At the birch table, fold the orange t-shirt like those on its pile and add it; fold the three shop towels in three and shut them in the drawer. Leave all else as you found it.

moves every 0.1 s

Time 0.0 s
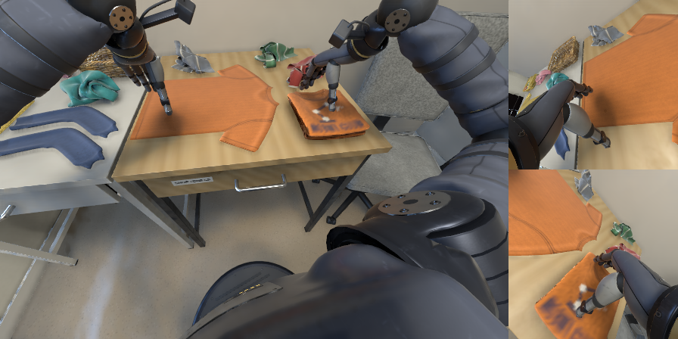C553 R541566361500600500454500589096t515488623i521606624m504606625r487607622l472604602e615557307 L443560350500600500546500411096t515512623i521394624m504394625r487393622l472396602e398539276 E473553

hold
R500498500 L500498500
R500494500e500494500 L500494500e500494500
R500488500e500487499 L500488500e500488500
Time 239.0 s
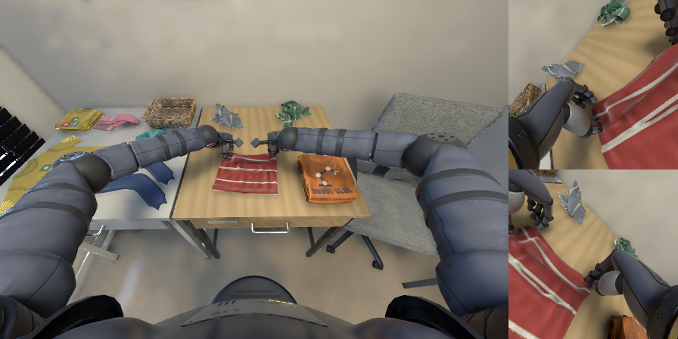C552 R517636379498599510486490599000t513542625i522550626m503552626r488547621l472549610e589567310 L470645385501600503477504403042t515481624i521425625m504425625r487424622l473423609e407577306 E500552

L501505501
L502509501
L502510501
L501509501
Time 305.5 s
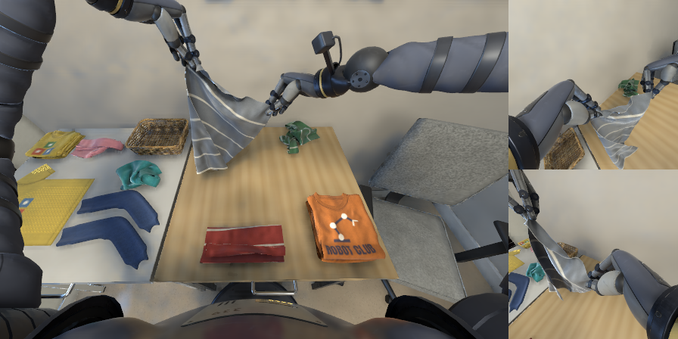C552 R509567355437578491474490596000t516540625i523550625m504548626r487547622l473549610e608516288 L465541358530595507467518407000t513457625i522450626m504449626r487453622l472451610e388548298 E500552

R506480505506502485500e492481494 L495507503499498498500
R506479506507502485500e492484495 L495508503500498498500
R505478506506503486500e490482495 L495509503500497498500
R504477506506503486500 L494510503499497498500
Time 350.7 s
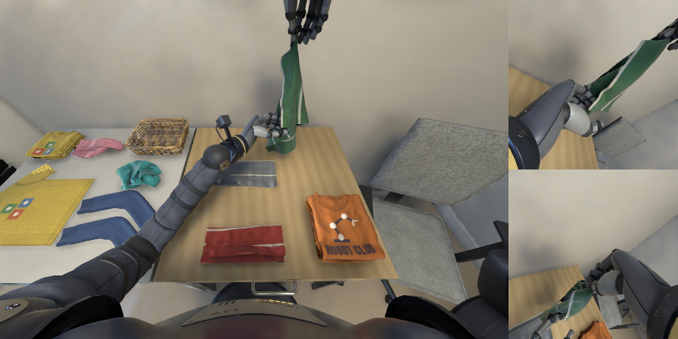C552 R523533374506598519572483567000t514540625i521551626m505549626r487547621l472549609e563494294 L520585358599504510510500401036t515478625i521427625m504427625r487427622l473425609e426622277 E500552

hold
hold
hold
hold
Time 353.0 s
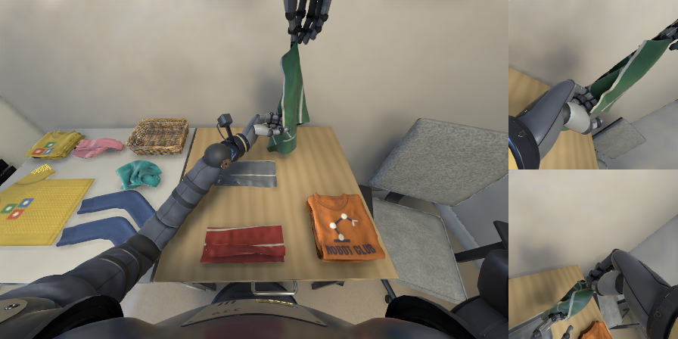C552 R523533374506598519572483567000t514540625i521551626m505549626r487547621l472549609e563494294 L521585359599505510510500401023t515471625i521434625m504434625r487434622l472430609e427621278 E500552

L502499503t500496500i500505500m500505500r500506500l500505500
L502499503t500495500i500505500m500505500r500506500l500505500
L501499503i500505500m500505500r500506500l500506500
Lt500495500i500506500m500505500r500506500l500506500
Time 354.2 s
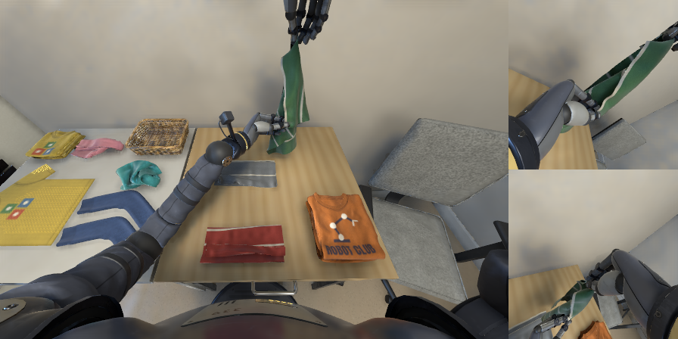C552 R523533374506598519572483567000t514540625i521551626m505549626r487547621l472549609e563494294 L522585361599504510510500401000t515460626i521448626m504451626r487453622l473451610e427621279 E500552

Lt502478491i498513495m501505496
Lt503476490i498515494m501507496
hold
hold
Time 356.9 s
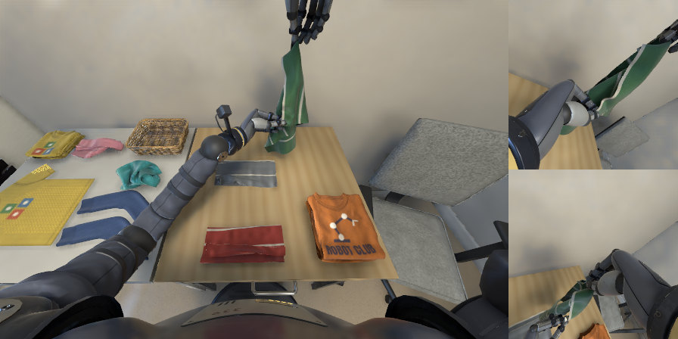C552 R524533374504598519568483571000t514540625i521551626m505549626r487547621l472549609e565493294 L519583361599511508508501400000t513458625i517449626m503451625r487453622l473451610e424618282 E500552

R504500498501488501500 L482482502501504512500
R504501497500487501500 L481479502501505514500
R504501497501488501500 L482479502501505514500
R503500498501488501500 L482479502501505513500
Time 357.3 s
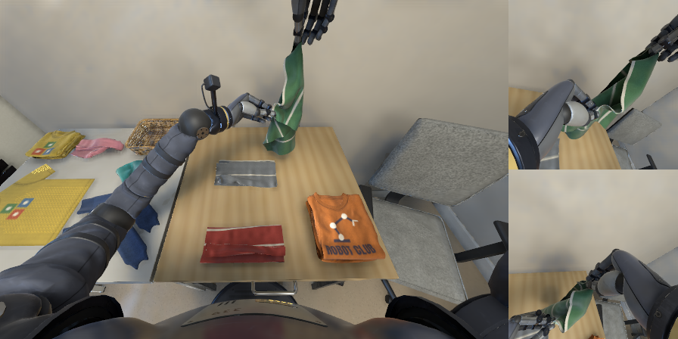C552 R525533373499598521553483583000t514540625i521551626m505549626r487547621l472549609e575494292 L511574362595531502501504400000t513458625i517449626m503451625r487453622l473451610e412605292 E500552

R503501497500488501500 L483479502501505512500
R503502497500489501500 L483478503502504512500
R502501497501489501500 L484478503502504513500
R501501497501488502500 L485478502502504513500
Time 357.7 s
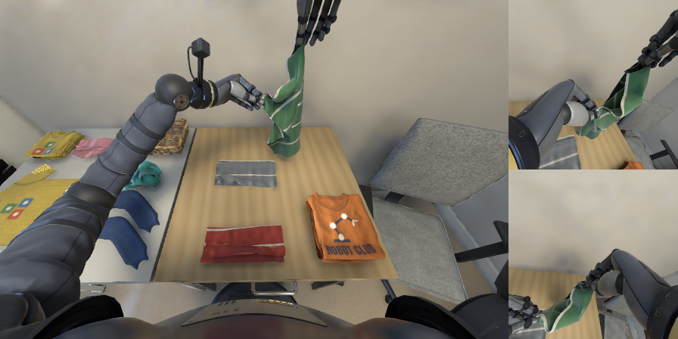C552 R526534372494597522538482591000t514540625i521551626m505549626r487547621l472549609e583496290 L503566363587549497494506400000t513458625i517449626m503451625r487453622l473451610e405591299 E500552

R501502498500488502500e517505496 L486478501503504513500
R501503498500489502500 L486478501504504513500
R501503497500489502500 L486478502504503514500
R501503497500488503500 L487478502504503514500
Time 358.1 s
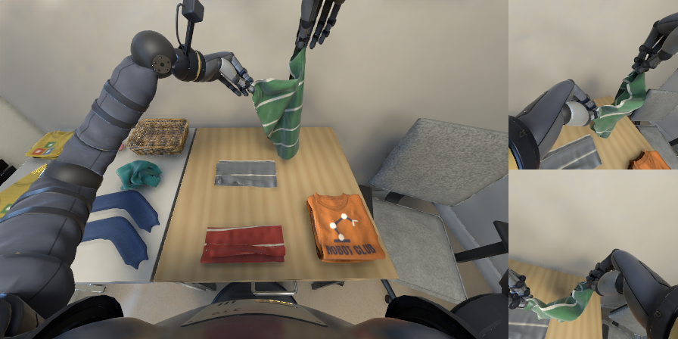C552 R526535371487597520522483596000t514540625i521551626m505549626r487547621l472549609e591499289 L496557363575566496487509401000t513458625i517449626m503451625r487453622l473451610e403578304 E500552

R501504497500488503500 L488477502504504514500
R502505498500488502500 L488476502505504514500
R501505498500488502500 L488476501505503513500
R501505497501489503500 L488476500504503513500
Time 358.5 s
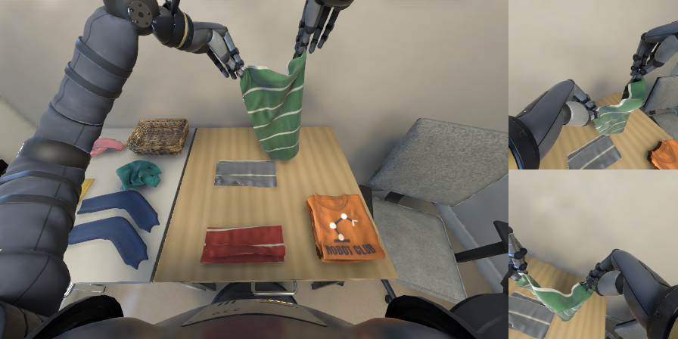C552 R526538369480597517504483599000t514540625i521551626m505549626r487547621l472549609e598505288 L490547364560580498479513403000t513458625i517449626m503451625r487453622l473451610e403565308 E500552

R500505497501489503500 L489476501504503513500
R501505497500489502500 L490475501504503513500
R501505497500490502500e509508498 L490476501504503512500
R501504498500492502500 L491481501503502510500e502475501
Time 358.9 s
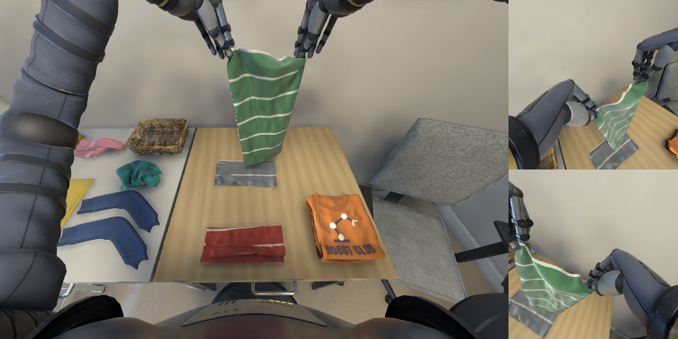C552 R526540368474596514489483598000t514540625i521551626m505549626r487547621l472549609e603509287 L485537365544590500472514405000t513458625i517449626m503451625r487453622l473451610e405552310 E500552

R500503499500494501500 L494487500502502507500
L497493500502501504500
L499498500
L500500500500500500500
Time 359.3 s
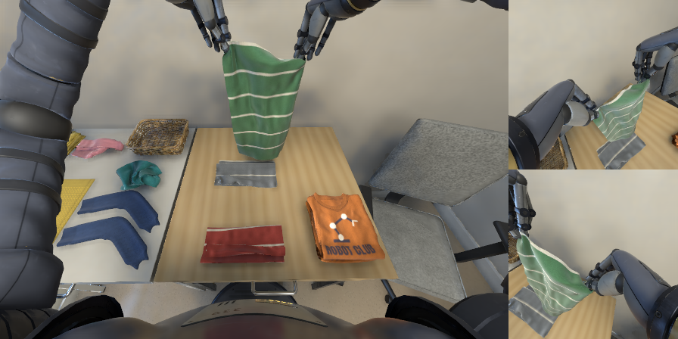C552 R526541368473595513486483597000t514540625i521551626m505549626r487547621l472549609e605511287 L483535365539592502470514405000t513458625i517449626m503451625r487453622l473451610e405548310 E500552

hold
hold
Rt504527489i499487494
R500500499t503515494i500496498m499500498r500507501l498507501
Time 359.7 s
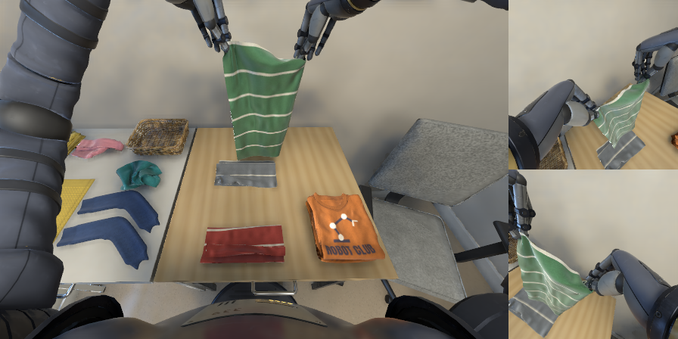C552 R526541368473595513486483597000t514540625i520551626m505550626r487548621l472549609e605511287 L483535365539592501470514405000t513458625i517449626m503451625r487453622l473451610e405548310 E500552

Rt502495498i501513501m499514499r499514501l498517501
Rt501482499i500520500m500518499r499522501l500523500
Rt501479500i500518500m501520500r501516500
Ri500512499m500512500
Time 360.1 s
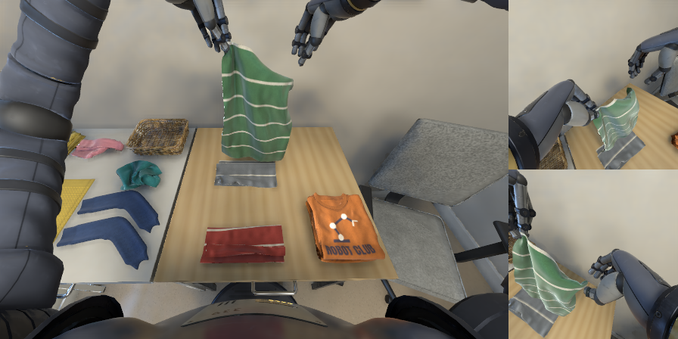C552 R526541368473595513486483597032t515524624i521570626m504570625r487569622l472572610e605511287 L483535365539592501470514405000t513458625i517449626m503451625r487453622l473451610e405548310 E500552

Rt500494500i500504499r501505499l501504499
Rt500499500
hold
Rr500501500
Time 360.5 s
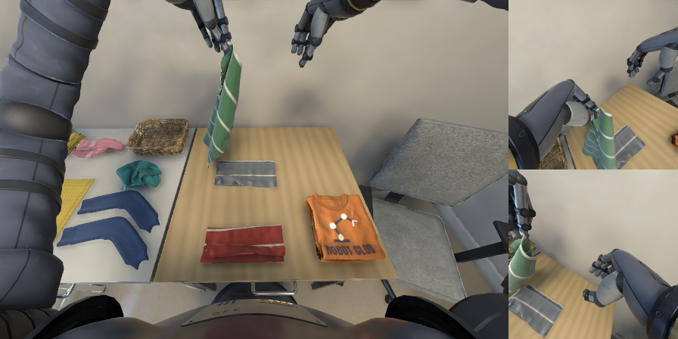C552 R526541368473595513486483597037t515521624i521572625m504573625r488572621l472575609e605511287 L483535365539592501470514405000t513458625i517449626m503451625r487453622l473451610e405548310 E500552

hold
hold
L499499500
R501500500500499501500 L497498500502502502500
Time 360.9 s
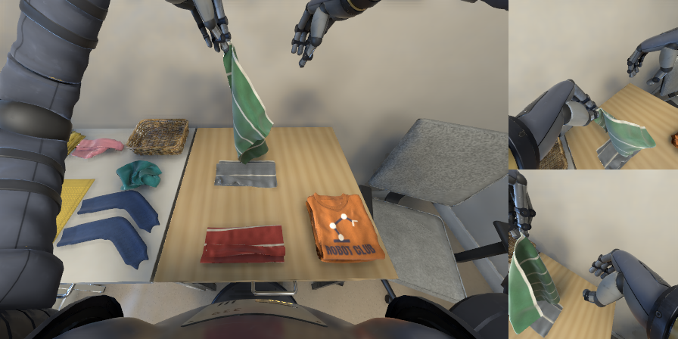C552 R526541368473595513486483597037t515521624i521572625m504573625r488573621l472575609e605511287 L483534365539592502470514406000t513458625i517449626m503451625r487453622l473451610e405548310 E500552

R502501499500497503500 L495496499503504505500
R504502498499496505500 L493494499505505507500
R506503498498496507500 L492493499506506508500
R506505498497496510500 L493494499504506506500
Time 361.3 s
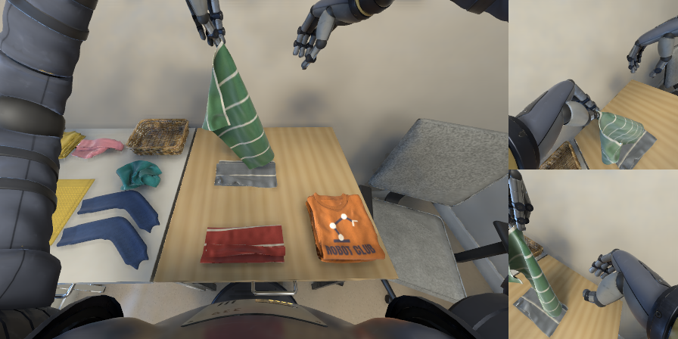C552 R528542367464593509482483597037t515521624i521572625m504573625r488573621l472575609e609515287 L480532365529595506461517410000t513458625i517449626m503451625r487453622l473451610e405545310 E500552

R505507499496495512500 L495497500501504503500
R506512499495495512500 L496498500501503502500
R506516499495495513500 L497498500501503502500
R506519497495495513500 L497497500501504501500
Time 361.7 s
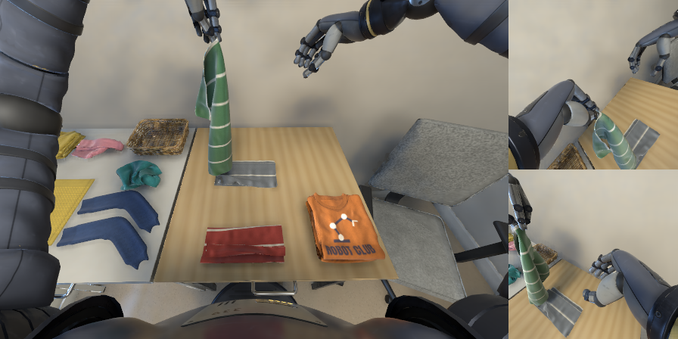C552 R529547366446584499477486596037t515521624i521572625m504573625r488573621l472575609e615525286 L478531365527596505455517412000t513458625i517449626m503451625r487453622l473451610e404544309 E500552

R507521497495496513500 L497497500501504501500
R506522497495496513500 L496498500501503502500
R505523498495495513500 L497498500501503502500
R503522498494495513500 L497498500500503502500
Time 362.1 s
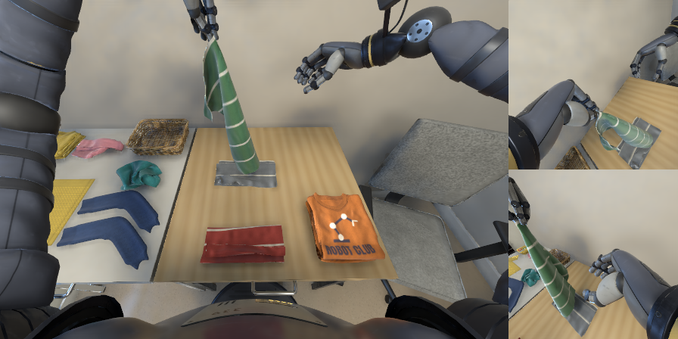C552 R531557365431572489473489596037t515521624i521572625m504573625r488573621l472575609e620537285 L476530365525597505451517415000t513458624i517449626m503451625r487453622l473451610e404544309 E500552

R502521498494496513500 L498499500500503501500
R500520498494497513500 L498499499501503501500
R497519498494498513500 L498499499501503501500
R493519498493498512500e498519504
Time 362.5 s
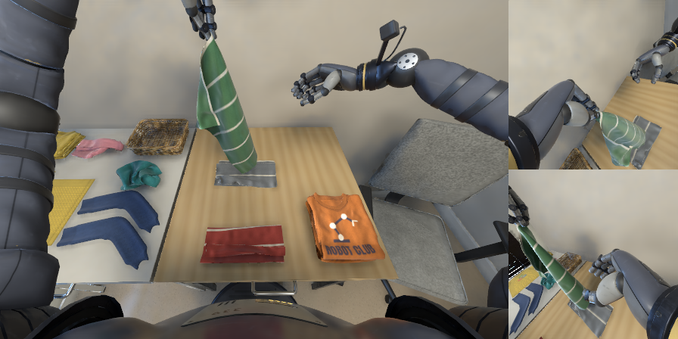C552 R530565363419555480471492595037t515521624i521572625m504573625r488573621l472575609e622548285 L475530365523597505447517417000t513458624i517449626m503451625r487453622l473451610e404543309 E500552

R490519499493498512500 L499500500500502500500
R487520499493497513500 L498500500500503501500
R486521498493498513500e494533505 L498499500500503501500
R484521498493498512500e491536506 L499499500501502501500
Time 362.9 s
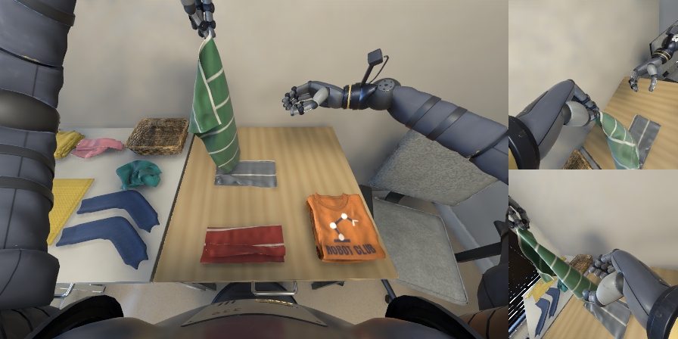C552 R524573362411536472468497595037t515521624i521572625m504573625r488573621l472575609e620559287 L475529365523597505443517419000t512458624i517449626m503451625r487453622l473451610e405543309 E500552

R483520498494498512500e489534506 L500499499501502501500
R481519498494498512500e487535505 L499500499500502500500
R482518498494498511500e486535503 L499500500500502500500
R485515499495498508500e487529502
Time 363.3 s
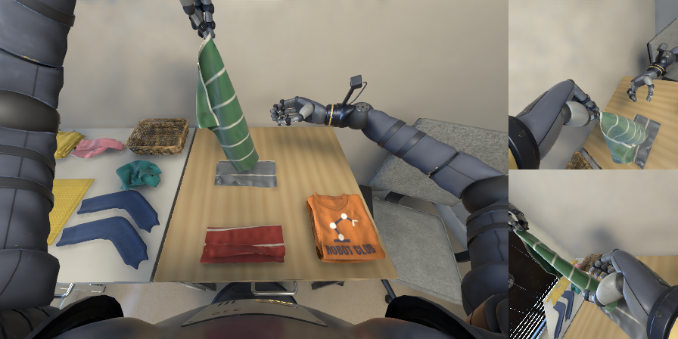C552 R516581362408518466465499594037t515521624i521572625m504573625r488573621l472575609e614574289 L475529365522597505441517421000t512458624i517449626m503451625r487453622l473451610e405543309 E500552

R490510499497499506500 L500500500500501501500
R495505499
L501499499
hold
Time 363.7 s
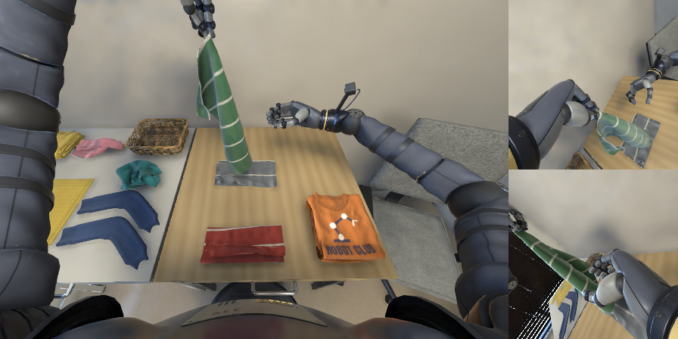C552 R514582362407514465465500594037t515521624i521572625m504573625r488573621l472575609e611580289 L475529365521598505440517421000t512458624i517449626m503451625r487453622l473451610e405543309 E500552

hold
hold
hold
hold
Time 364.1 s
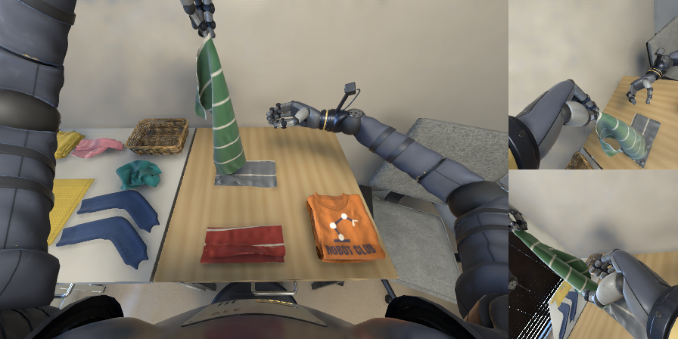C552 R514582362407514465465500594037t515521624i521572625m504573625r488573621l472575609e611580289 L475529365521598505440517421000t512458624i517449626m503451625r487453622l473451610e405543309 E500552

hold
hold
hold
hold
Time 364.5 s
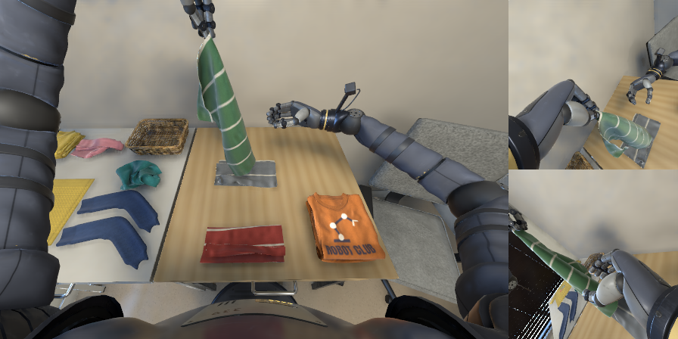C552 R514582362407514465465500594037t515521624i521572625m504573625r488573621l472575609e611580289 L475529365521598505440517421000t512458624i517449626m503451625r487453622l473451610e405543309 E500552

hold
hold
hold
hold
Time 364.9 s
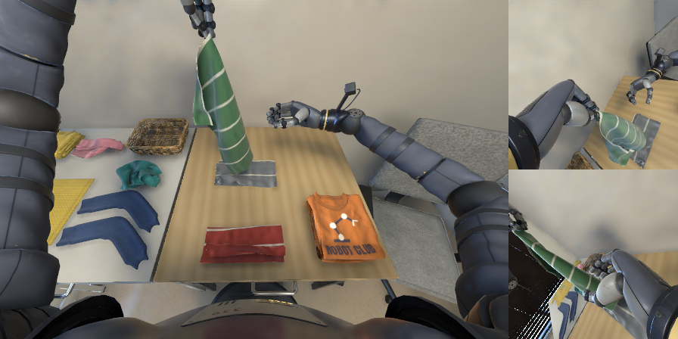C552 R514582362407514465465500594037t515521624i521572625m504573625r488573621l472575609e611580289 L475529365521598505440517421000t512458624i517449626m503451625r487453622l473451610e405543309 E500552

hold
hold
hold
hold
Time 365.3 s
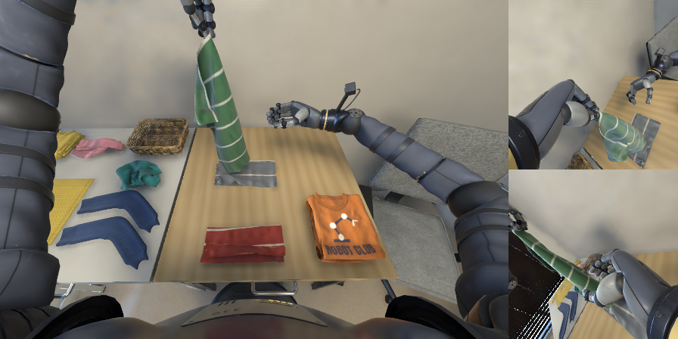C552 R514582362407514465465500594037t515521624i521572625m504573625r488573621l472575609e611580289 L475529365521598505440517421000t512458624i517449626m503451625r487453622l473451610e405543309 E500552

hold
hold
hold
hold
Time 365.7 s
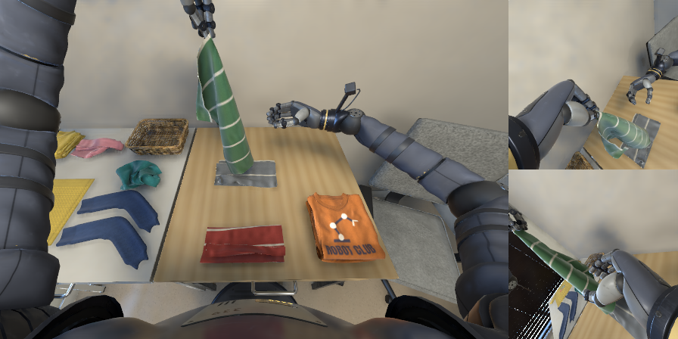C552 R514582362407514465465500594037t515521624i521572625m504573625r488573621l472575609e611580289 L475529365521598505440517421000t512458624i517449626m503451625r487453622l473451610e405543309 E500552

hold
hold
hold
hold
